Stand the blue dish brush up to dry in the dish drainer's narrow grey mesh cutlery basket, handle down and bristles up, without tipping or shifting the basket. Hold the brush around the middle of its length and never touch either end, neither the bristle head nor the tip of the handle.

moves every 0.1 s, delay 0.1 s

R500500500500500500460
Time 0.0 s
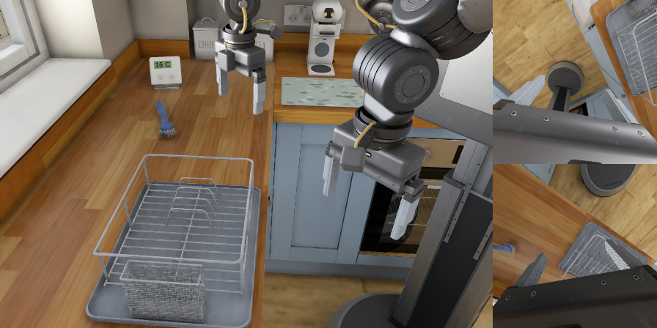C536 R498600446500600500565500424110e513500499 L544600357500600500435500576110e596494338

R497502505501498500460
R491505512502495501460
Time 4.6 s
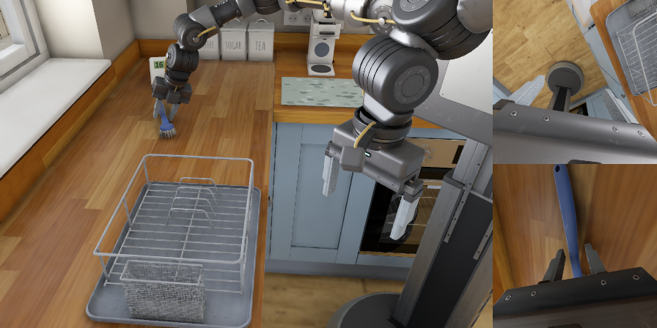C536 R436651522461592508590535527024e516557529 L544600357500600500435500576110e596494338

hold
R500500500
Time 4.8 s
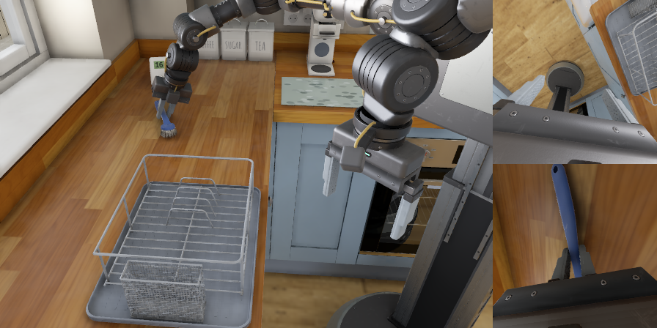C536 R436650522462592508590535527017e516557529 L544600357500600500435500576110e596494338

hold
hold
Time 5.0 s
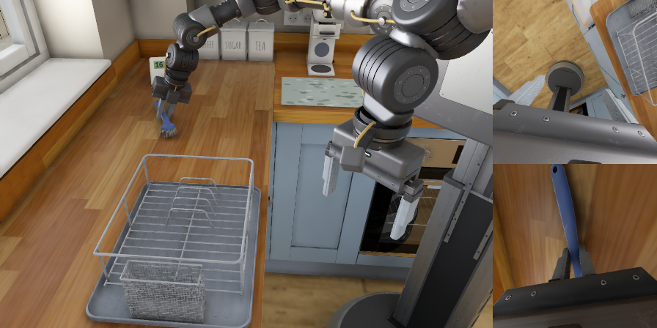C536 R436650522462592508590535527017e516558529 L544600357500600500435500576110e596494338

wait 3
R500501501
hold
hold
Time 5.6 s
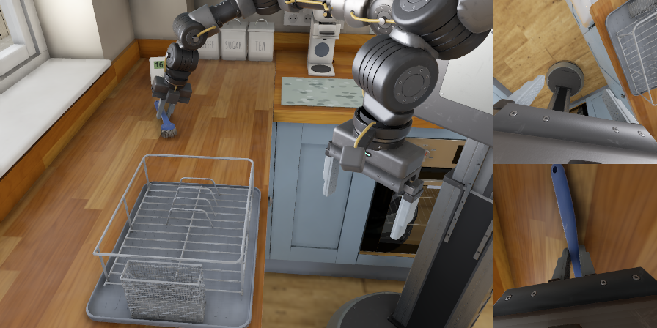C536 R436650522462592508590535527017e516558529 L544600357500600500435500576110e596494338

hold
R501491496
R501480491500500501500
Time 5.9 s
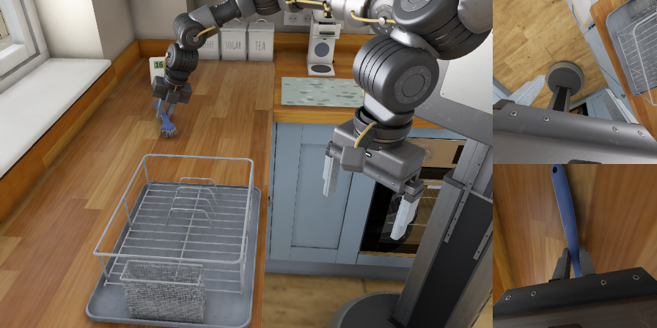C536 R436650522462592508590535527017e516558529 L544600357500600500435500576110e596494338

R502469481497502505500
R504466473494505509500
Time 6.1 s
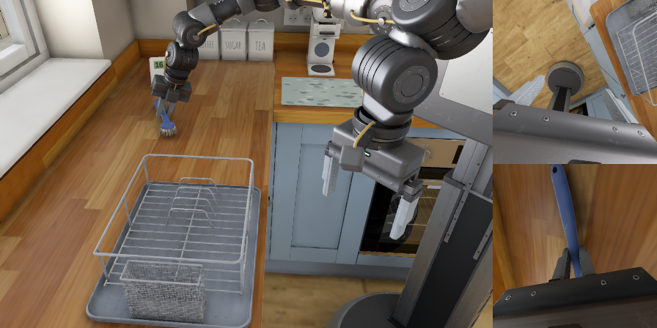C536 R436646520461592508589536527017e515548528 L544600357500600500435500576110e596494338

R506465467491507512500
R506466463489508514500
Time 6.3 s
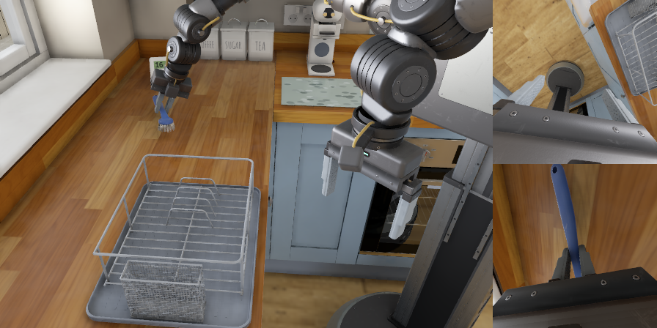C536 R437640514455589506588543522017e515538527 L544600357500600500435500576110e596494338

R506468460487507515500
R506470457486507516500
